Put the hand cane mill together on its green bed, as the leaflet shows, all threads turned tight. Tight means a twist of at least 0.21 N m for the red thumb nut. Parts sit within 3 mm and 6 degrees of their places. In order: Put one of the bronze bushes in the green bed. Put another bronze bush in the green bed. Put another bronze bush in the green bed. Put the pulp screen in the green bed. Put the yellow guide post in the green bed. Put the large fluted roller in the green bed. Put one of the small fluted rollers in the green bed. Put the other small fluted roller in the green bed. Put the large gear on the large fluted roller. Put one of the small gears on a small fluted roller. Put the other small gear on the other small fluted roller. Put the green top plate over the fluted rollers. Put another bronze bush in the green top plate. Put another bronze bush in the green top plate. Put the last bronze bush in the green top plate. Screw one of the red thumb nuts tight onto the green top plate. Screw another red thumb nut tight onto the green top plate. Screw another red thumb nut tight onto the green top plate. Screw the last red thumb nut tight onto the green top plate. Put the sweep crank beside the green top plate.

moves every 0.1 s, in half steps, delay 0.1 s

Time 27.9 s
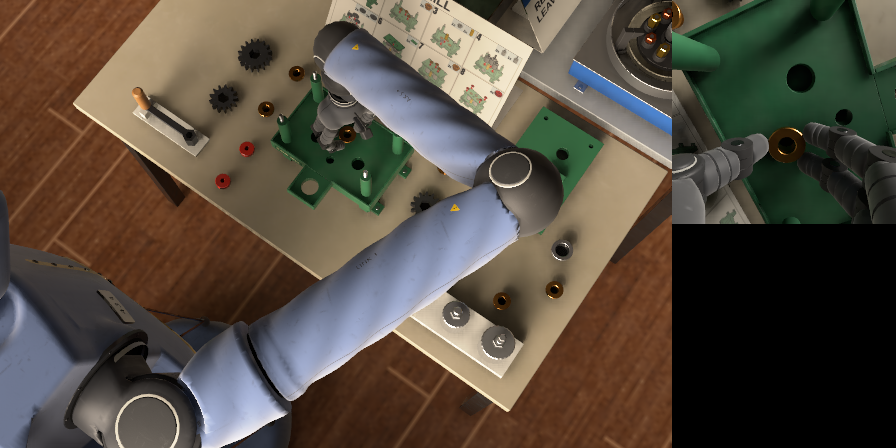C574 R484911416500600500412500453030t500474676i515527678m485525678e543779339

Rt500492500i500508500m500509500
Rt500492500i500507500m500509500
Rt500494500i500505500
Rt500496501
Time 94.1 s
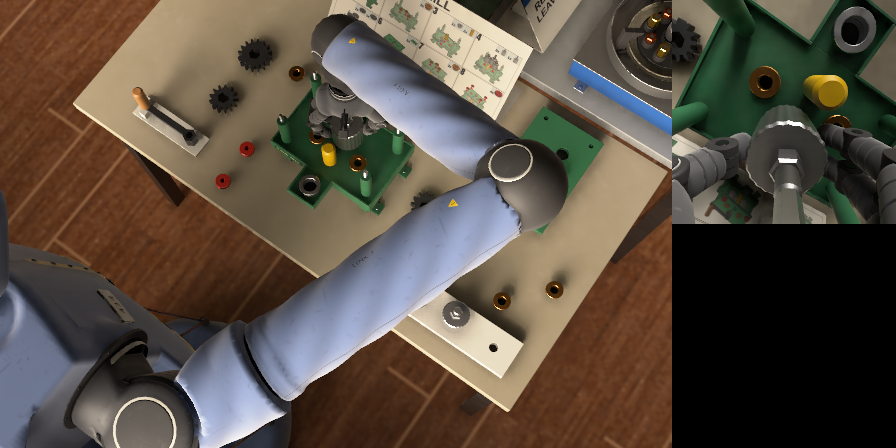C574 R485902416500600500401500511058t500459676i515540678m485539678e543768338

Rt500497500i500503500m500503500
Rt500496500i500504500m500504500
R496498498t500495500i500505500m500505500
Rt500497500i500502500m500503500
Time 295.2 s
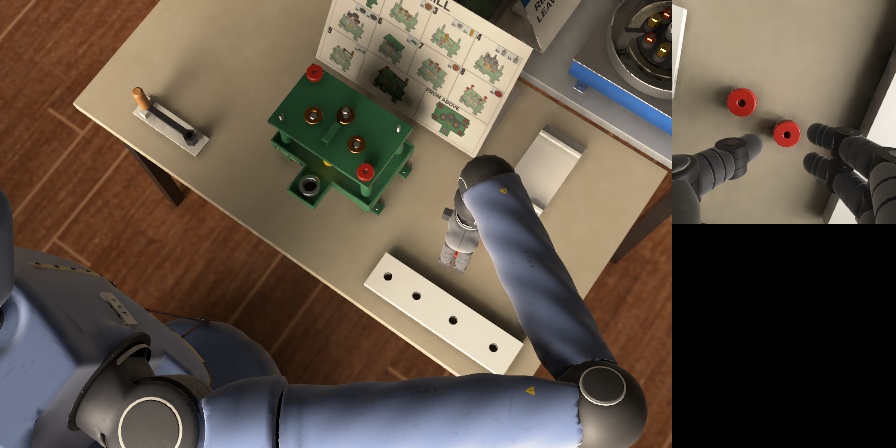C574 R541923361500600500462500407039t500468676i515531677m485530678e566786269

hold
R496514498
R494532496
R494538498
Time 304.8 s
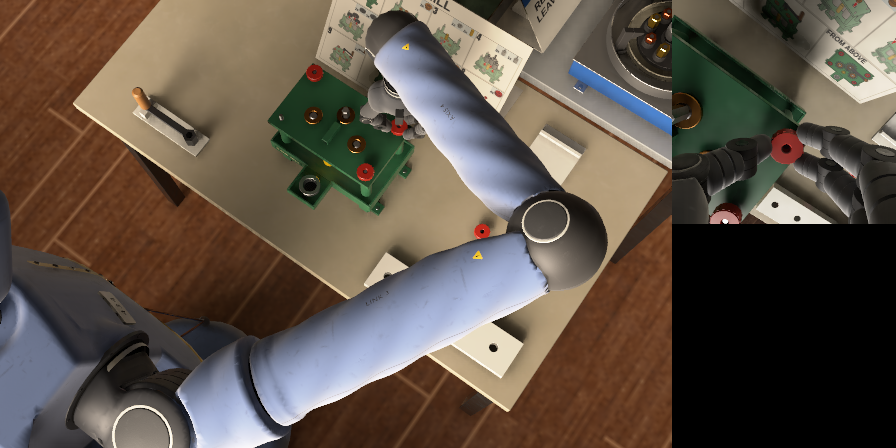C574 R509883408500600501599500486020t500478676i515521677m485520677e550756316

R498502502500600500500e506524500
R500502500500598500500
R500502500500598500500
R500502502498598500500
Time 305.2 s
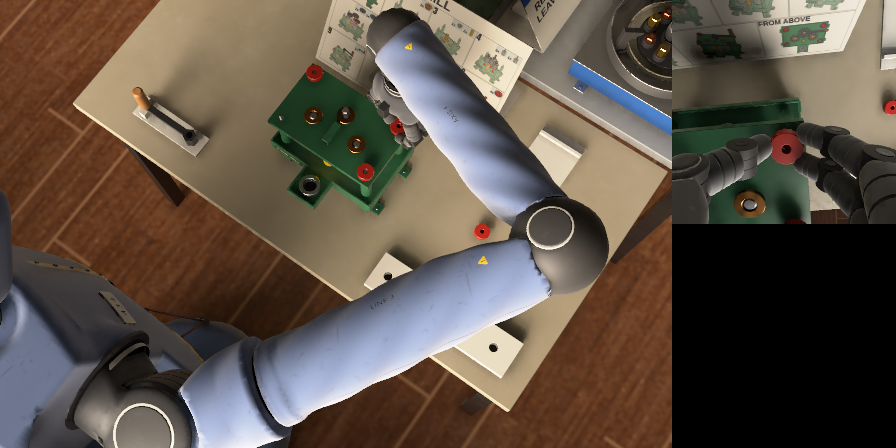C574 R509883408500600500557501418020t500478676i515521677m485520677e552763315

R500502500498598500500e504526504
R500502500500598498500
R500500500500600498500
R502500500500600500500e506528498
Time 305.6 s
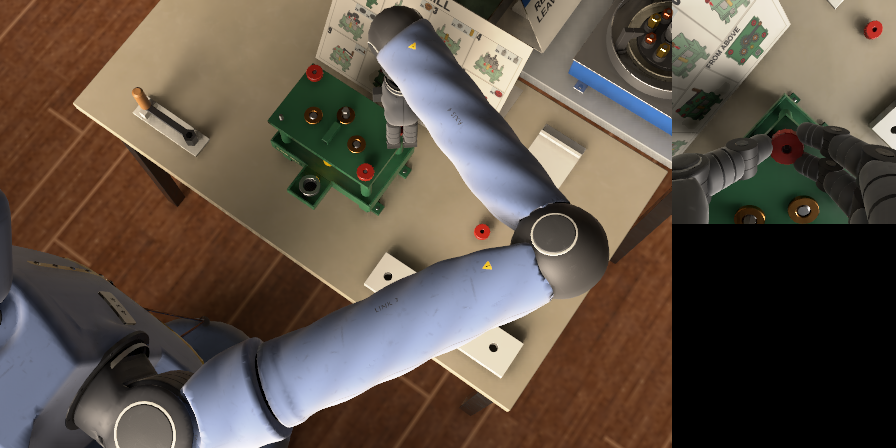C574 R509883409500600500488500401020t500478676i515521677m485520677e553767315

R502502500500598500500
R502502500500598500500e506524496
R502500498500598500500
R502500498500598500500
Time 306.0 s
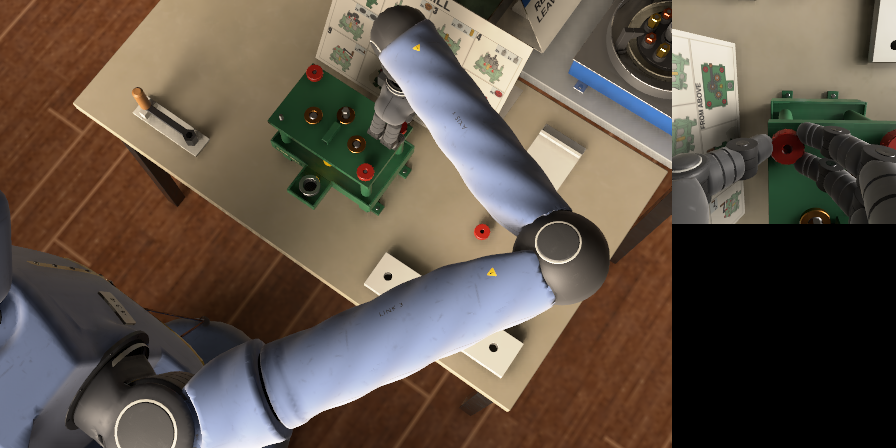C574 R510883409500600500424500435020t500479676i515522678m485521677e555771314

R500502498498598500500e504520498
R500500498498600498500
R500500498498596498500e500496500
R500500498500592500500e498484498
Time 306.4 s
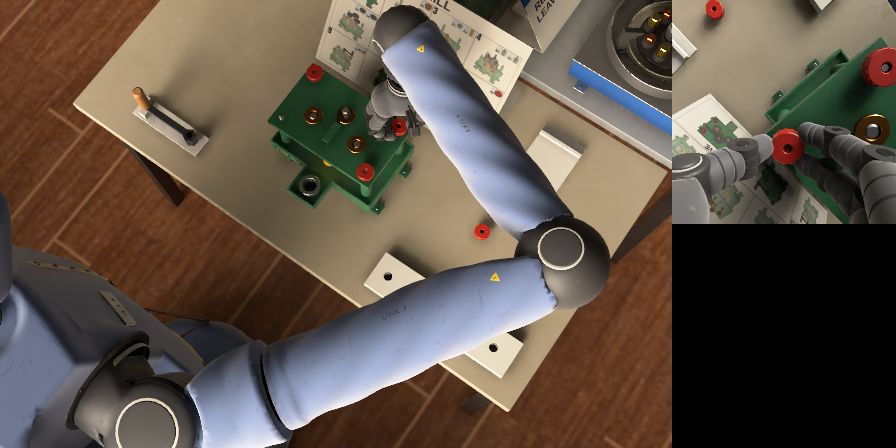C574 R510884408500600500400500502020t500479676i515522678m485521677e555773314

R500500498500592498500
R498500498500596498500e504516496
R498500498500598500500
R498500498500596500500e502510498
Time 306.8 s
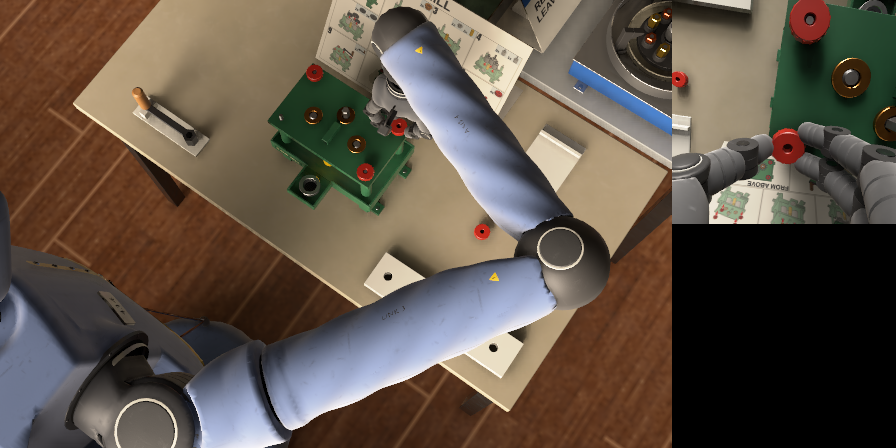C574 R510883408500600500424500565020t500479676i515522678m485521677e556774313

R498500498498592500500e496486504
R498500498498592500500e496488504
R498500498500596498500
R498500498500598498500e504520498
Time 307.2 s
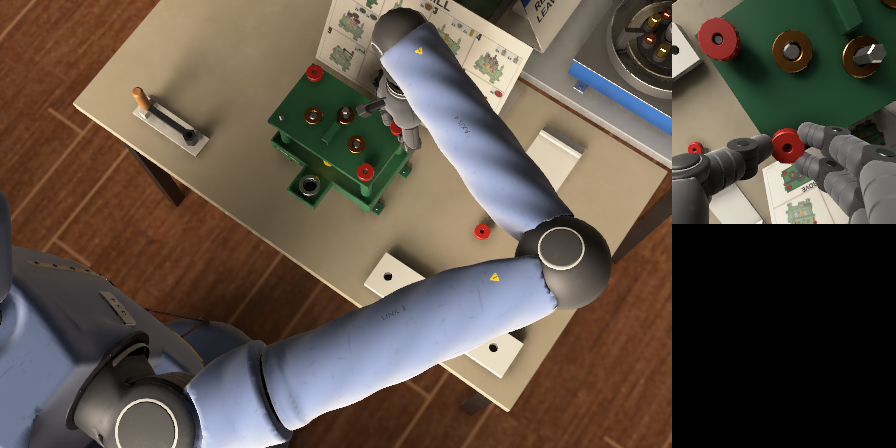C574 R510884407500600500484500599020t500479676i515522678m485521677e555773313

R498500500500598500500
R498500500498598500500e502520502
R498500498498580500500
R498500498500542500500
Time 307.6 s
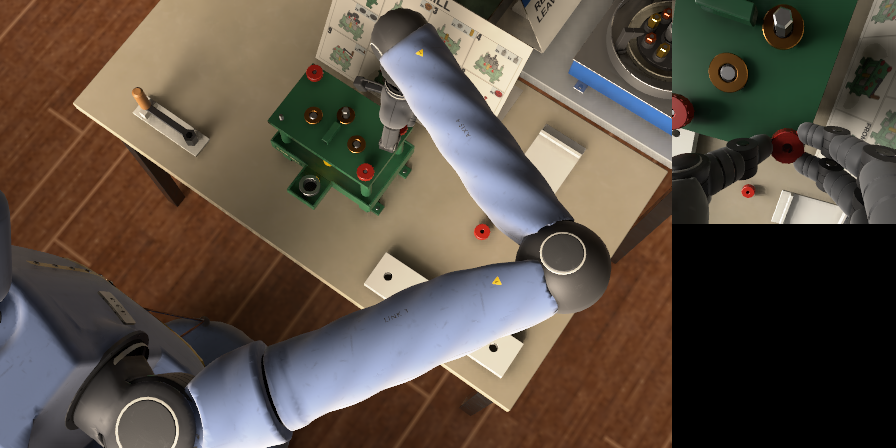C574 R509884407500600500546500589020t500478676i515522678m485520677e556775313

R500500498500514500500
hold
hold
R502498500t500510497i500492498m500493498e498486500
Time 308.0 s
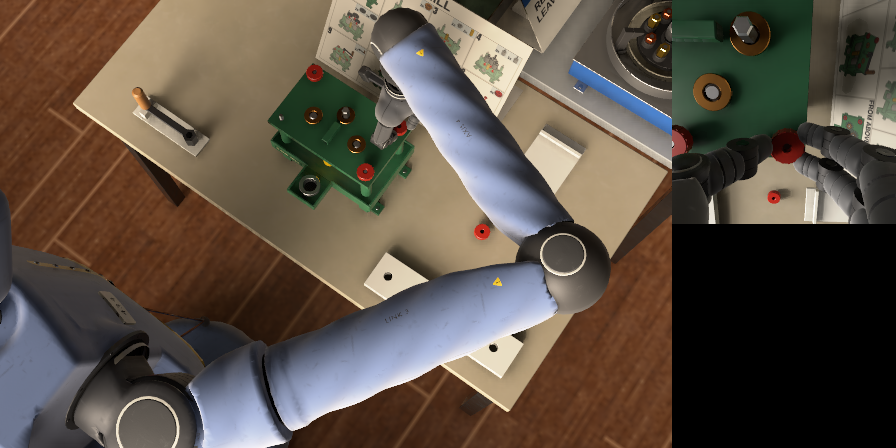C574 R509884407499600500562500579020t500478676i515522678m485520677e556777312

R504494502t500501500i500499500m500499500e496480502
Rt500499500i500501500m500502500e498490502
R502496500500494498500t500499499i500503500m500503500e498490502
R500498500500466498500t500498499i500504500m500505500e496478502
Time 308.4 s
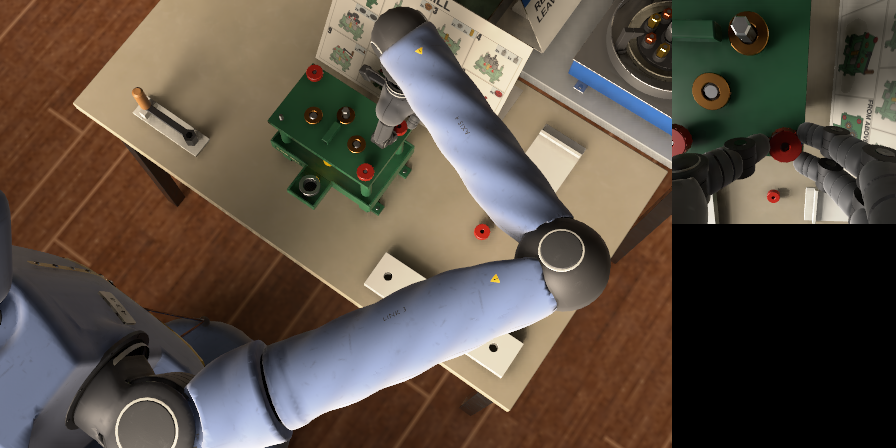C574 R510883408499600500562500579024t500475677i515522678m485521677e555773313

R498498500500436500500i500504500
R496496500500420500500e496482502
R498496500500412500500
R498496502502406500500t500499500m500501500e496480500
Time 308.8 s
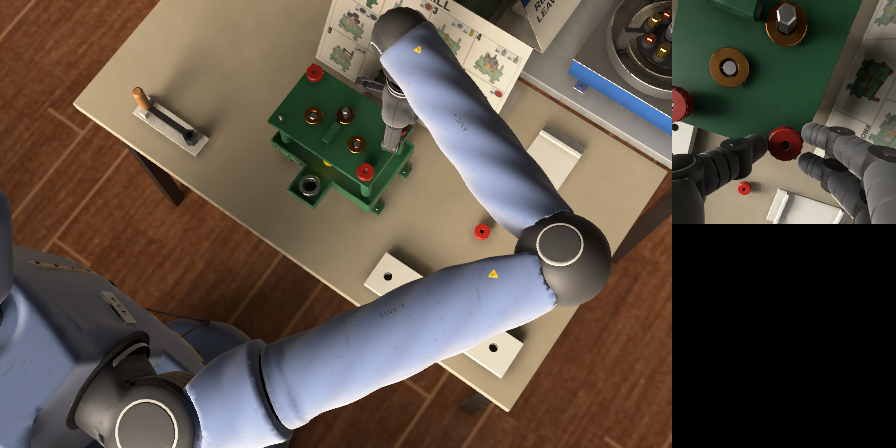C574 R510883408500600500526500597030t500473676i515526678m485525677e554769314

R496498500502402500500
R496496500500402500500i500501500m500501500
R496496500500404500500t500499500e494484506
R498498502500404500500
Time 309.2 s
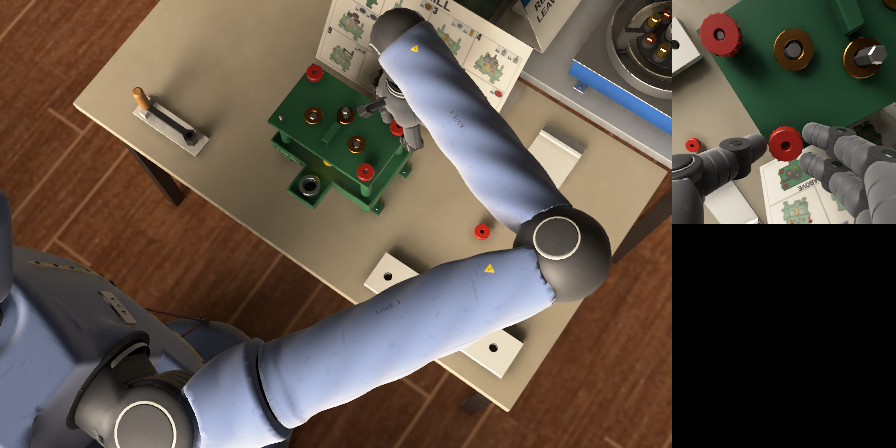C574 R510883408500600500447500585032t500472676i515527678m485526677e553763315

R498498500500402500500m500501501e494482504
R496496500502402500500
R496496500502402500500e492478504
R496496500500406500500
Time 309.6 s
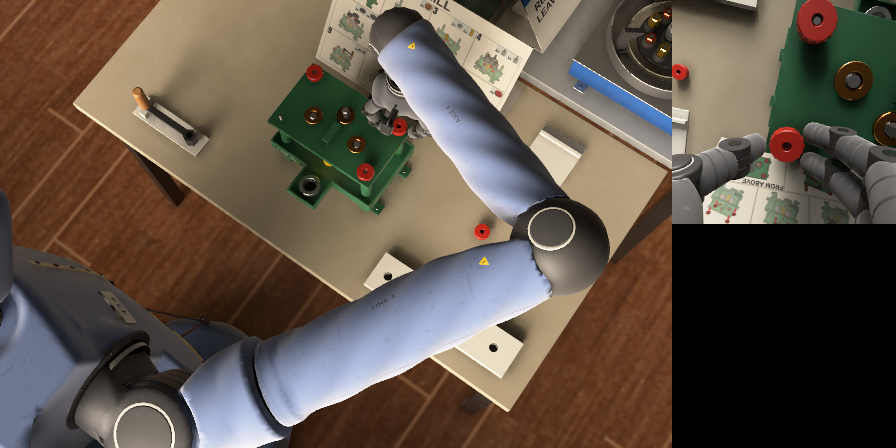C574 R510883408500600500404500528033t500472676i515527678m485527678e551759315

R496496500500410500500
R496498500500412500500e500502502
R496498500502410500500
R496498500502406500500
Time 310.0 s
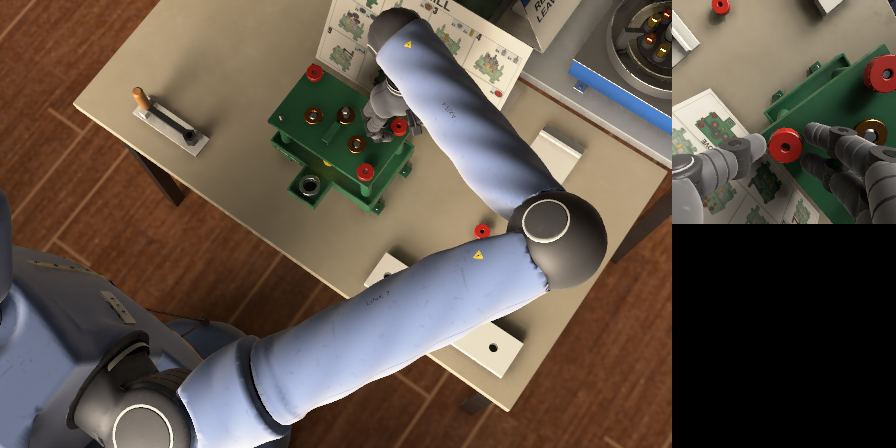C574 R510883408500600500405500469033t500472676i515527678m485527678e550757316

R496498500500402500500e492482506
R496496500500402500500
R496496500502404500500e492478502
R496496498502404500500
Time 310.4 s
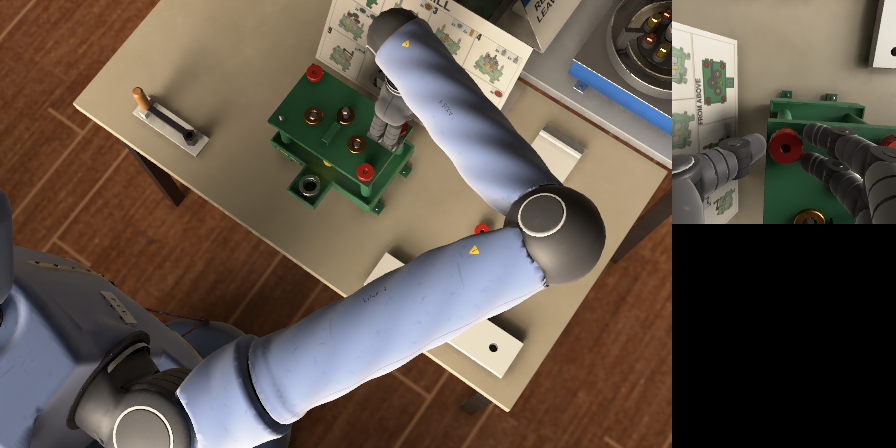C574 R510883408500600500449499414033t500472676i515527678m485527678e548753317

R496496498502402500500
R496498498500402500500e488478508
R496498498500402500500
R496496500502402500500
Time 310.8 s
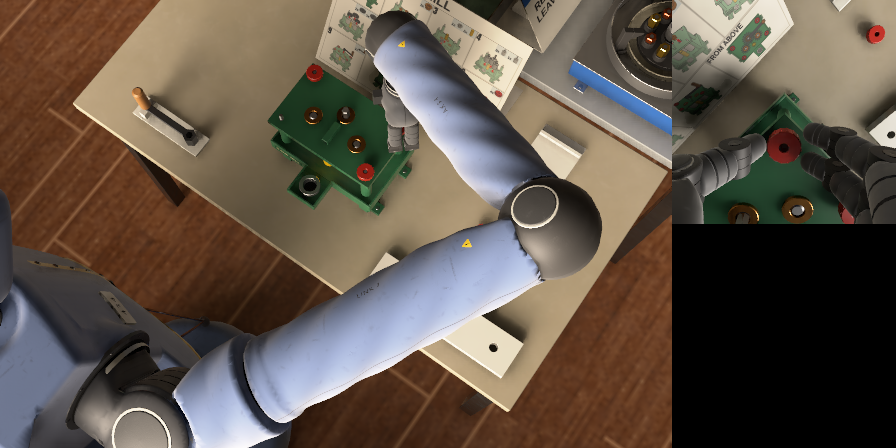C574 R510883408500600500529500404033t500472676i515527678m485527678e545746319

R496496498502404500500e488478506
R498496498502404500500
R498496498500402500500
R498498498500402500500e484476510
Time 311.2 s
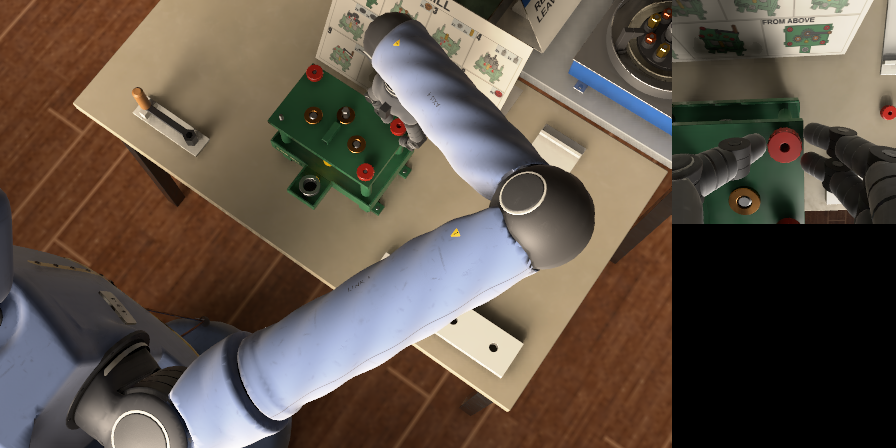C574 R509883408500600500581500441033t500472676i515527678m485527678e543742320

R498496500502404500500
R496496500502404500500
R498498498500408500500e484478510
R498498498500442500500
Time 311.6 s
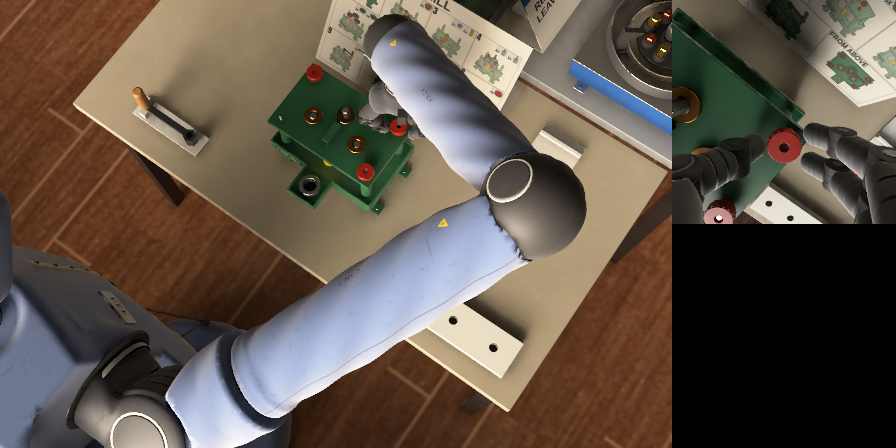C574 R510883408500600500598500518033t500472676i515527678m485527678e538734322

hold
hold
hold
Rt500504501i500495500m500494500e508512500
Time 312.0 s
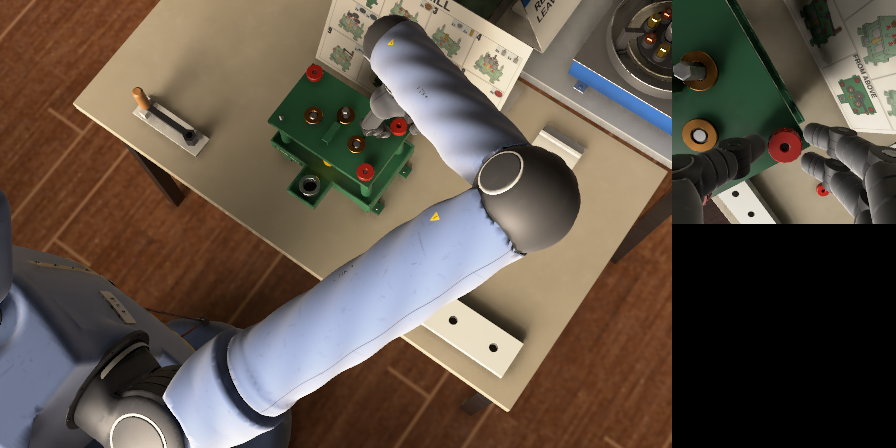C574 R510883408500600500594500535033t500472676i515527678m485527678e538733322

R496498500e512520498
Rt500504500i500495500m500494499e510518500
R496498502500506500500t500500499i500495500m500496500e510520498
R498498502500540500500t500505498i500498499m500497499e520534492
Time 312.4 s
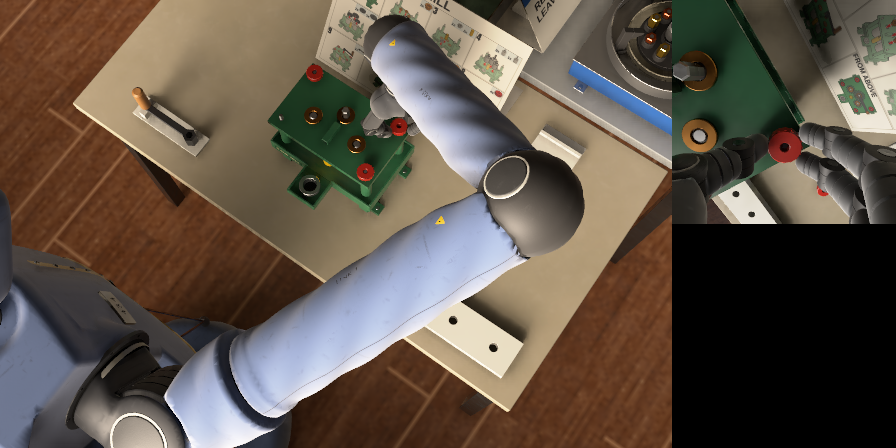C574 R510883408500600500594500535025t500475677i515523678m485522678e539735322

R498498500500576500500t500511496i500494497m500493497
R498498500500594498500t500517494i500491496m500489495
R496498500498596498500t500518494i500490497m500488496
R496496502498596500500e514530498
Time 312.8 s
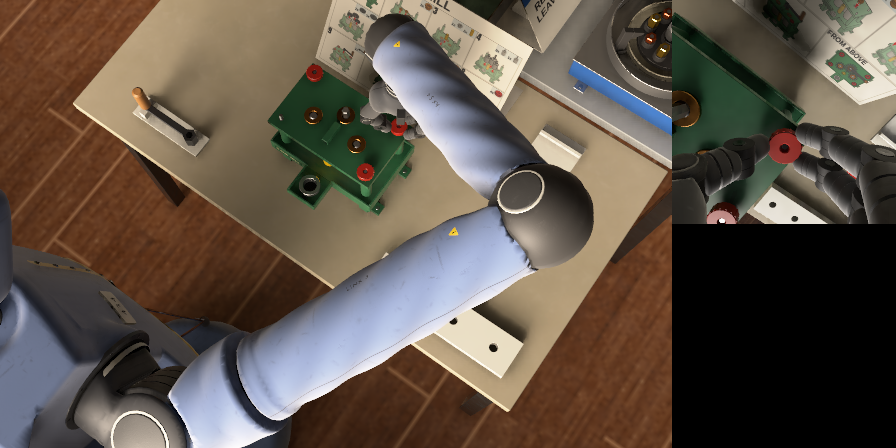C574 R509884408500600500599500488021t500476676i515520677m485519677e543742320

R498496502500596500500i500490497
R498496500500598498500
R498498500500598498500t500515494e512528496
R498498500500596500500
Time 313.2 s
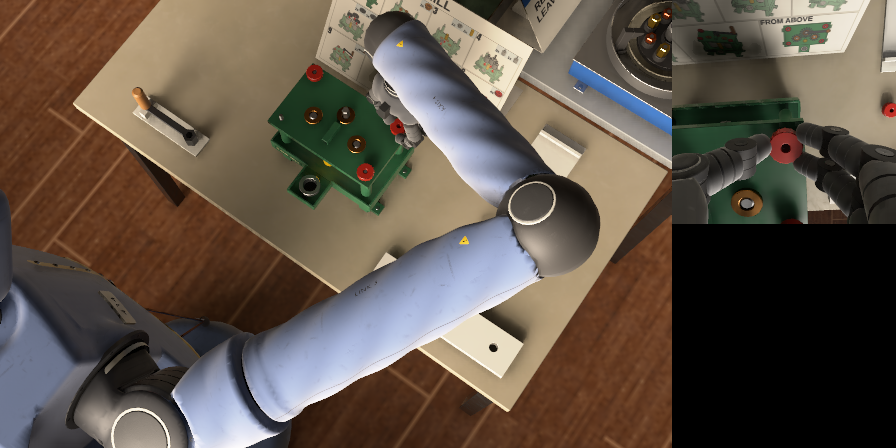C574 R509884408500600500559500419020t500477676i515520677m485520678e547749318

R498496500500596500500
R500498500498596500500e510526498
R498498500498596500500
R498496500500596500500
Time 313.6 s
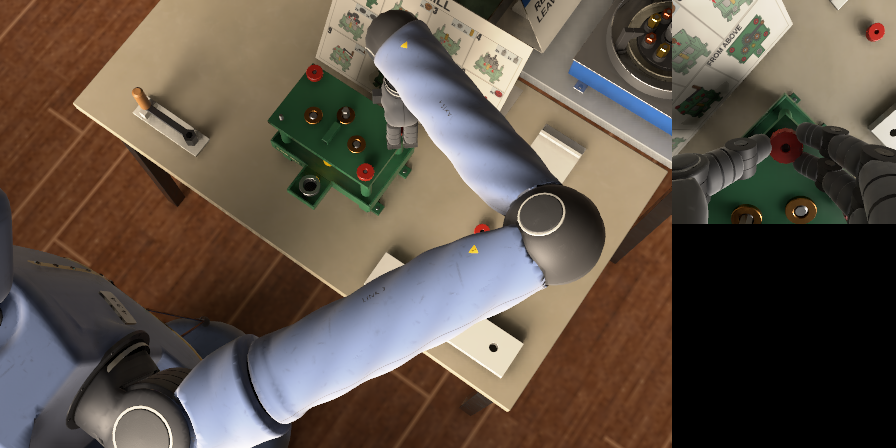C574 R509884408500600500491500400020t500477676i515520677m485520678e549754317

R498496500500596500500e510526496
R498496500498594500500t500514495i500491497m500489496e500506504
R498498500498590498500
R498496500500588498500e506514496
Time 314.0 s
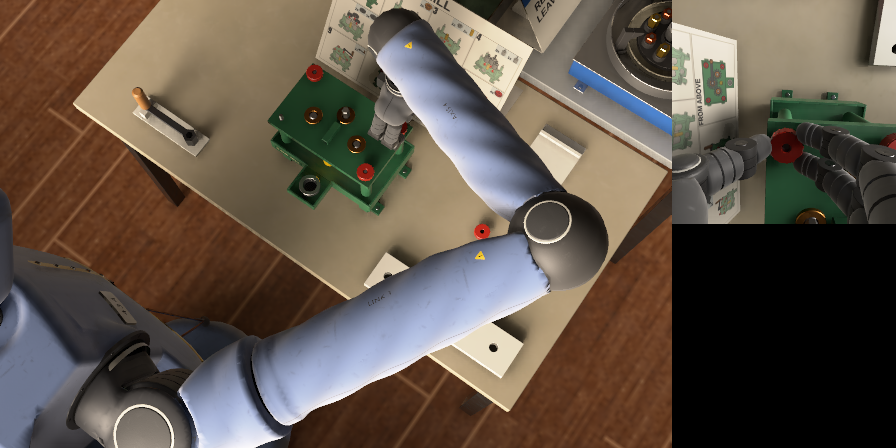C574 R510884409500600500428500431020t500477676i515521677m485520678e550757317

R498496500500590500500
R498498500500594500500
R498496500500596500500e508526496
R498496500498596500500
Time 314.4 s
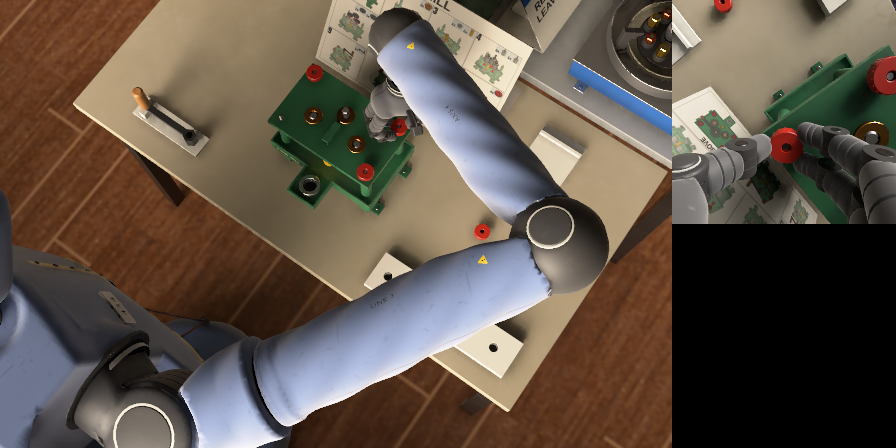C574 R510884408500600500401500484020t500478676i515521677m485520678e552761315

R498498500498596500500
R498496500500596498500e508522494
R498496500500596498500
R498498500500596500500e506520496
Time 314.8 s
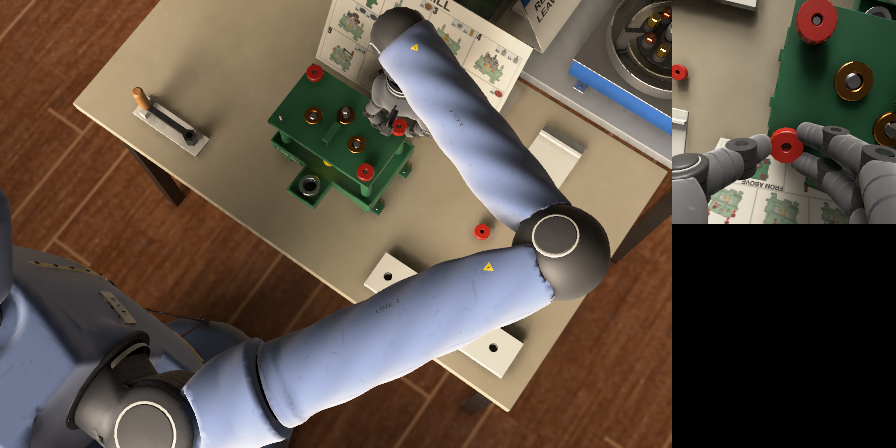C574 R510884408500600500420500560020t500477676i515521677m485520678e553766315

R498496502500596500500
R498496502500598500500
R498498502500598500500e506520494
R498496502500596500500
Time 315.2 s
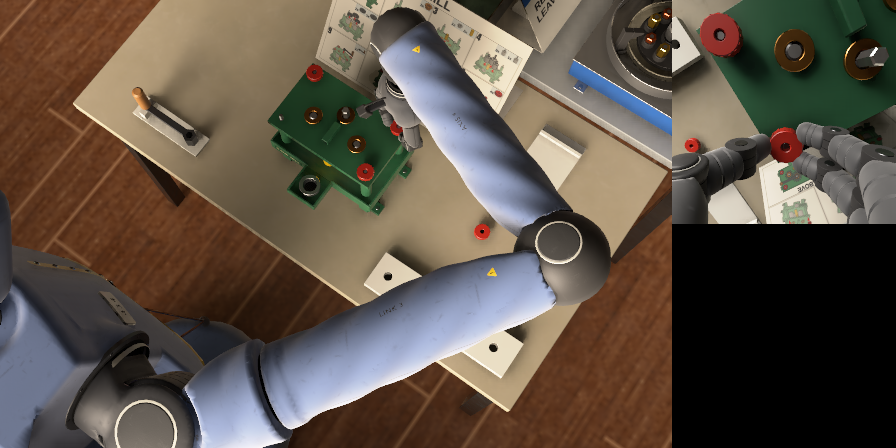C574 R510884408499600500481500598020t500477676i515521677m485519677e555770313

R498496502498596498500
R498498502498596500500e504522500
R498496502500576500500
R500496500502538498500
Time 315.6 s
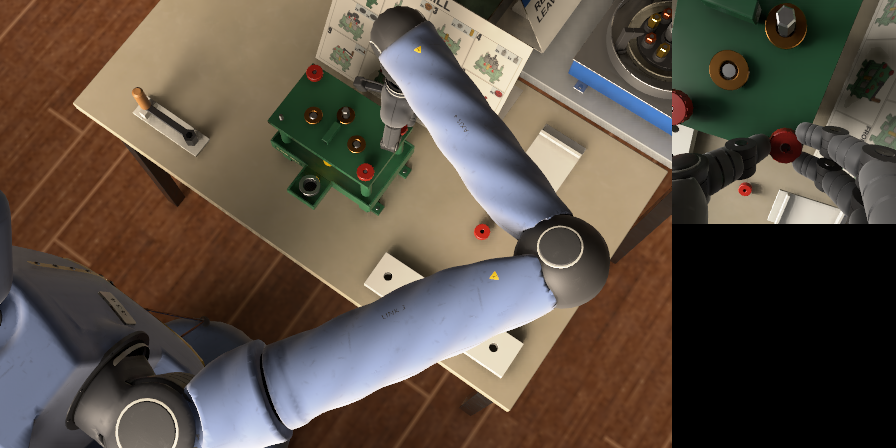C574 R510884408499600500549501587020t500477676i515520677m485519677e555774313

hold
hold
R500496502500498500500t500511496i500494498m500493497e498488500
R500494502500492500500t500504499i500498499m500498499e494474504
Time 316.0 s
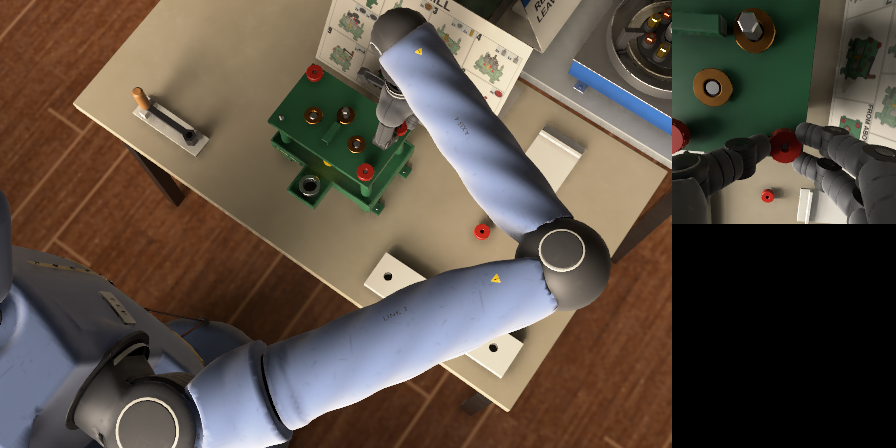C574 R509884408500600500557500582020t500477676i515520677m485519677e555773313

R500494502500466500500t500499500i500501500m500501500e492464504
R500496500500436500500t500499500i500502500m500502500
R500494500502420500500t500498500i500503500m500504500e494480502
R498496500502410500500t500498499i500504500m500504500
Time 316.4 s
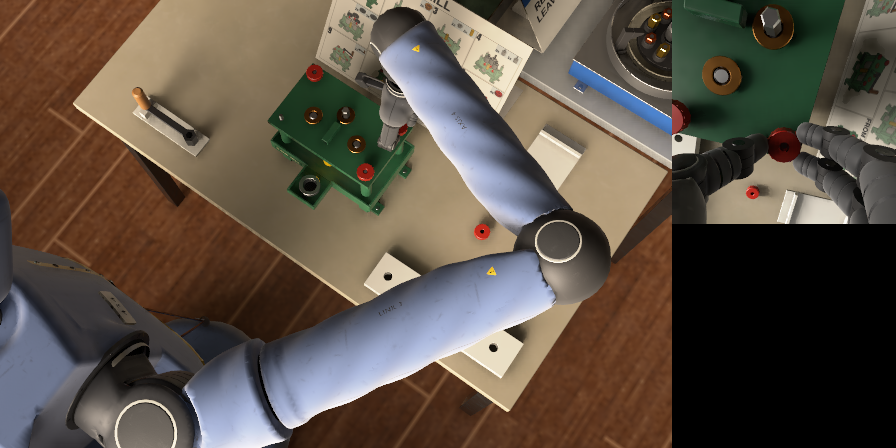C574 R510883408500600500536500593024t500474677i515521677m485520677e554768314

R498496500500404500500t500498499
R496498500500404500500m500502500e494482506
R496498502502404500500i500502500m500503500
R498496502502404500500e494480502
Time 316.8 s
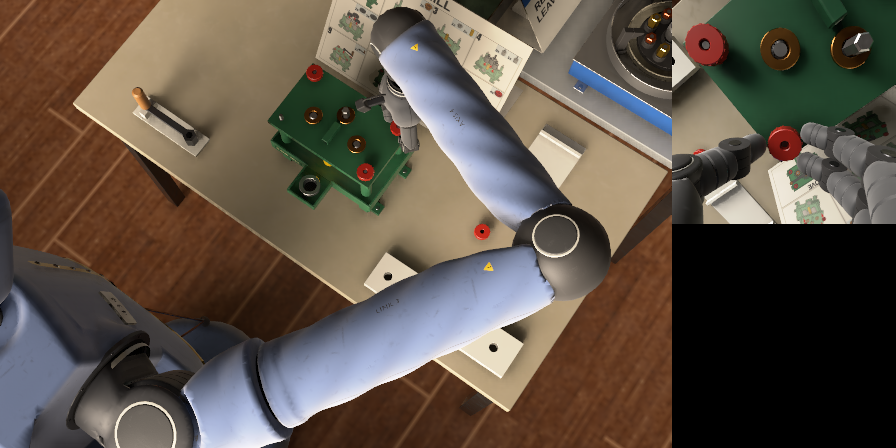C574 R510884408499600500459500591031t500471676i515525677m485524677e552762315

R498496500500404498500t500500501m500502501
R496496500500404498500
R494498502500406500500e492482508
R496498500500412500500i500501501
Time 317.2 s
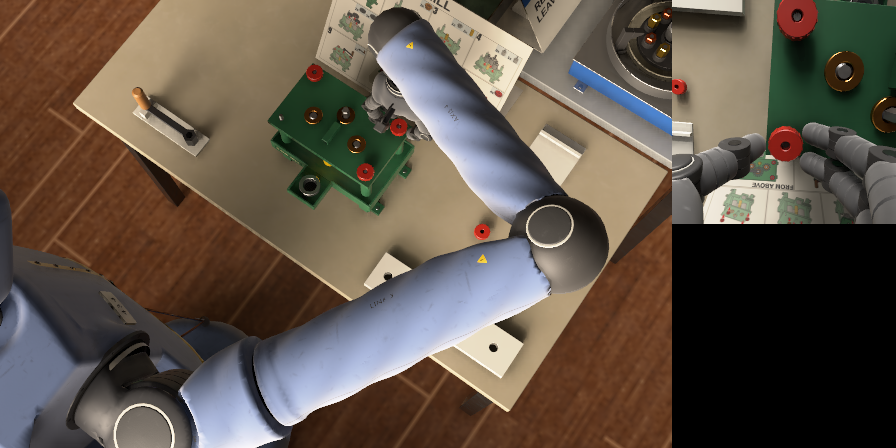C574 R510883408500600500409500541033t500471677i515526677m485527678e550758316

R496496500502412500500e498498502
R498496500502408500500
R498496500500406500500
R496498500500404500500e492482506
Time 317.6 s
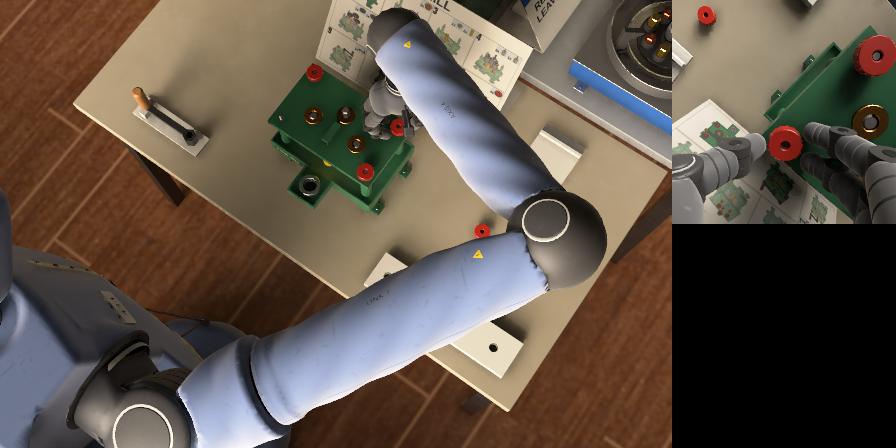C574 R510883409500600500401500483033t500471677i515528678m485527678e550756316

R494498500500404500500
R494496498500404500500
R496496498502404500500e490478504
R496496500502404500500
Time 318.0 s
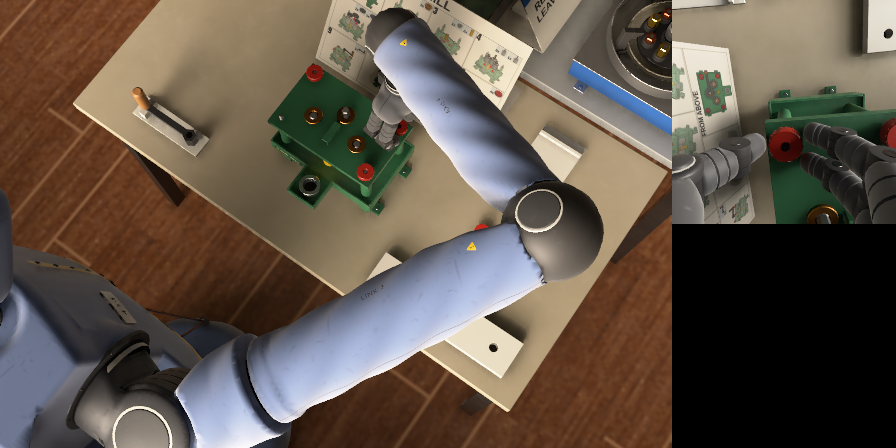C574 R509883409500600499437500422033t500471677i515528678m485527678e548752318

R496496498500404500500
R496498500500404500500e490480506
R498498500502404500500
R496496498502404500500e488476506
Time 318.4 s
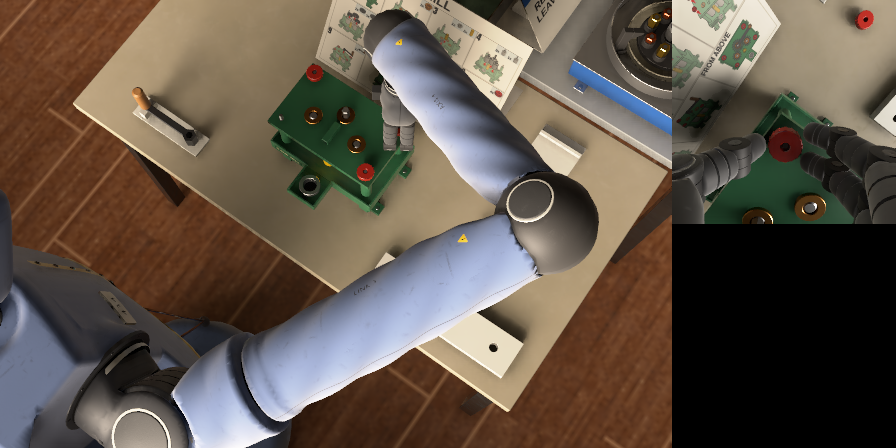C574 R509884408500600500514500401033t500471677i515528678m485527678e544745320

R498496496500404500500
R496496498500402500500
R496498500500402500500e486478508
R498496498502404500500
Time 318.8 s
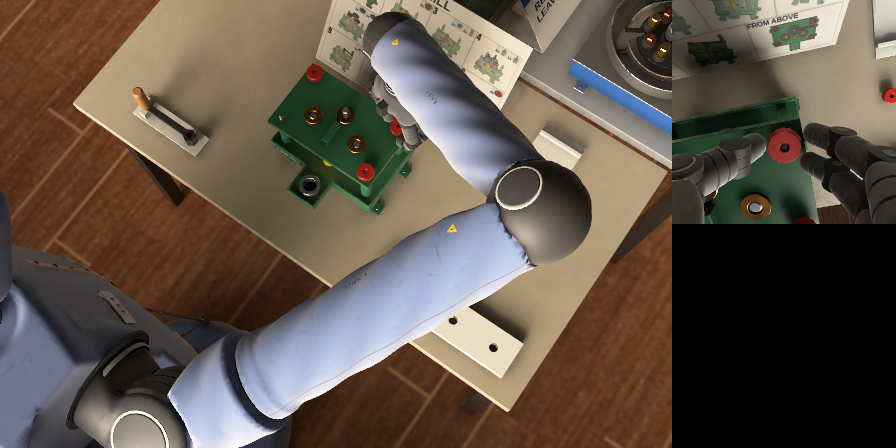C574 R509883408500600500570500429033t500471677i515528678m485527678e542740321

R498496498502404502500e484476506
R498498498500404500500
R498496500500404500500
R496498500500410500500
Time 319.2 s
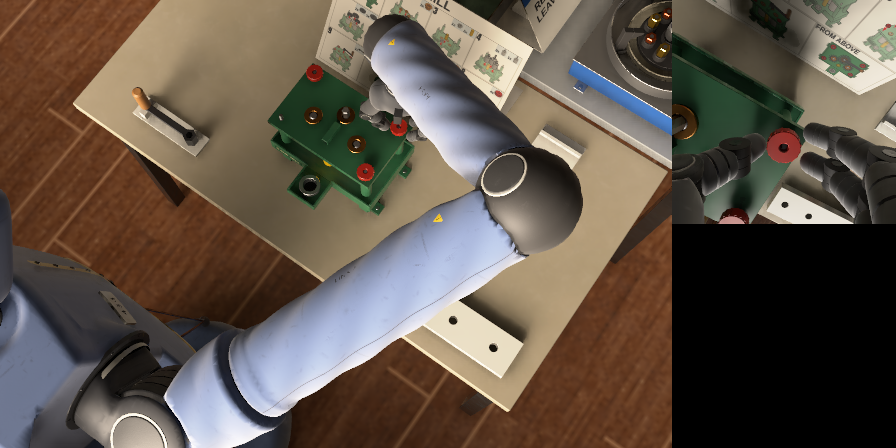C574 R509883408500600500600500503033t500471677i515527678m485527678e537733323

R498496500502444500500e488486506
R498498498500480500500
hold
hold
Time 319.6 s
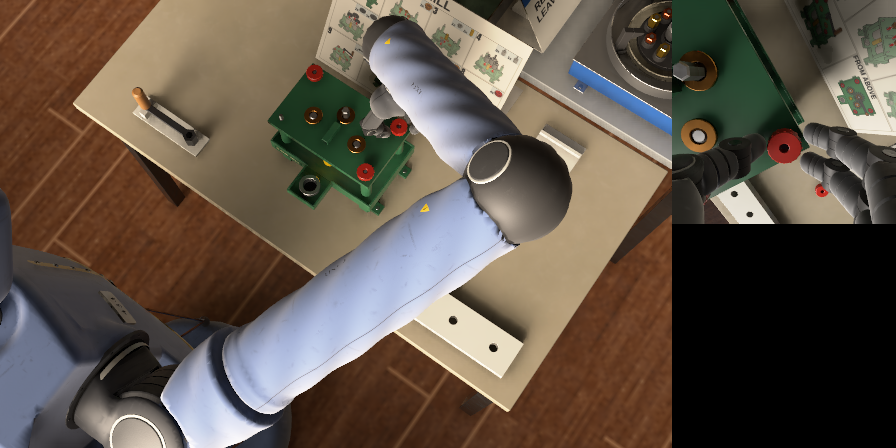C574 R510883408500600500593500536033t500471677i515527678m485527678e534730324

Rt500505500i500495500m500495500
Rt500506500i500494500m500494500e512514496
Rt500506500i500494500m500494500e516520494
R498496500t500502499i500499499m500499499
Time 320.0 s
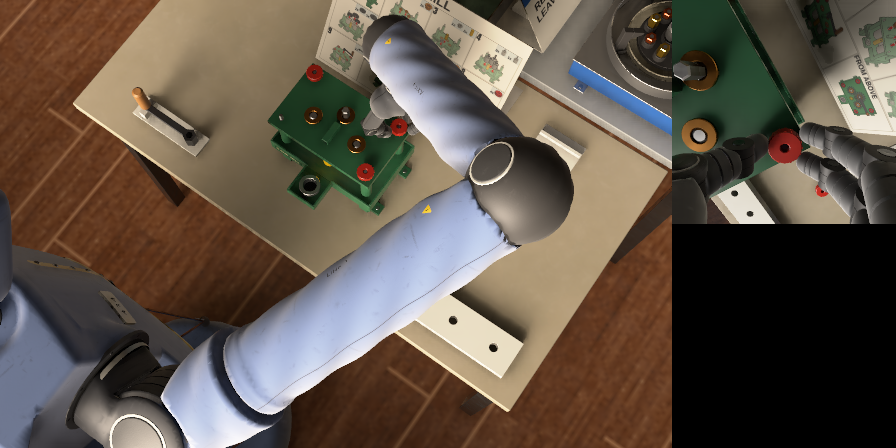C574 R509883408500600500593500536026t500475677i515523678m485522678e535731324

Rt500507497i500496498m500496498
Rt500512495i500493497m500493497
Rt500517494i500490497m500490497
Rt500517493i500490496m500490496
R498496500500506500500t500518493i500489496m500489496
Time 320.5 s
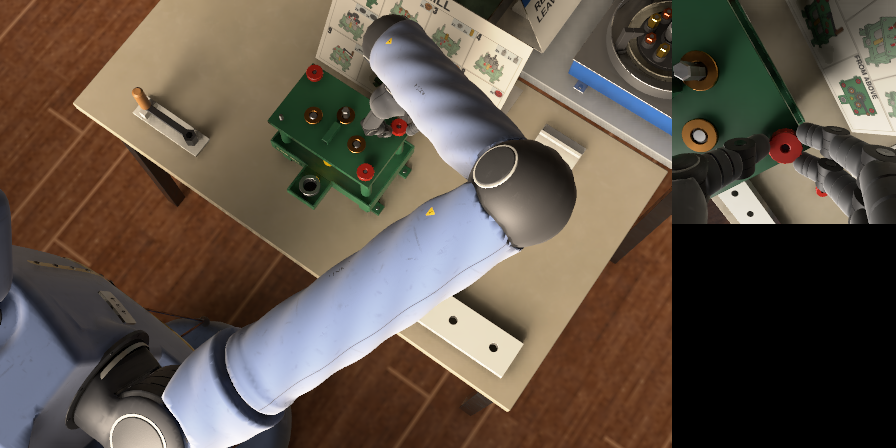C574 R509884408500600500593500536022t500476676i515521677m485520677e536732323

R498496500500540500500
R498496500500578498500
R498496500500594498500
R498496500500596500500e520532490
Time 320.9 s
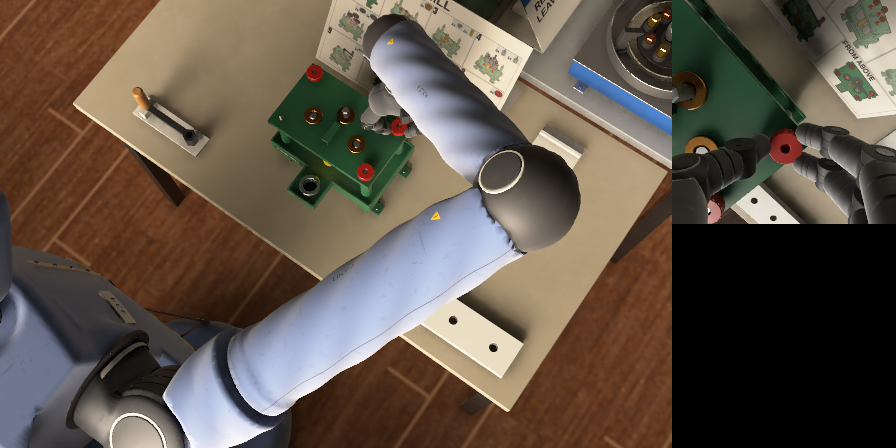C574 R509884408500600500600500498021t500477676i515520677m485520677e540737322

R498496500500596500500
R498496500500598500500
R498496500500598500500e516530496
R498496500498596500500
